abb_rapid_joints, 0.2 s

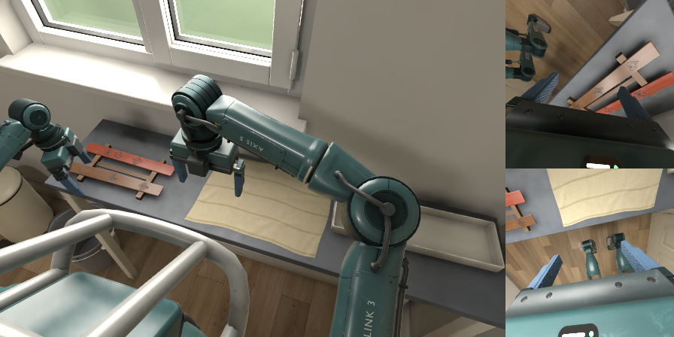R joints 118 2 -90 76 -63 97 -104, 411 66 239, 0 0 -100, 0 -100 0, 110. L joints 60 74 -47 87 91 -102 -51, 438 459 80, 1 -18 -98, 89 46 -8, 110. Torso joints 278. Base. Camera 67 -121 758, 61 17 -78, 29 -96 1
T_ROB_R: MoveAbsJ [118.2,1.7,-89.9,76.3,-62.7,97.2,-103.7], vmax, fine, tool0;
T_ROB_R: g_MoveTo 110.0;
T_ROB_L: MoveAbsJ [60.4,73.6,-46.7,86.9,91.0,-101.9,-50.9], vmax, fine, tool0;
T_ROB_L: g_MoveTo 110.0;
Set_torso [278.2];
Set_base [0.0,0.0,0.0];

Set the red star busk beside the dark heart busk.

T_ROB_R: MoveAbsJ [118.3,1.7,-89.9,76.1,-62.6,97.3,-103.7], vmax, fine, tool0;
T_ROB_L: MoveAbsJ [70.6,69.8,-56.9,84.9,89.4,-102.5,-58.6], vmax, fine, tool0;
Set_torso [276.0];
Set_base [0.0,0.1,0.0];
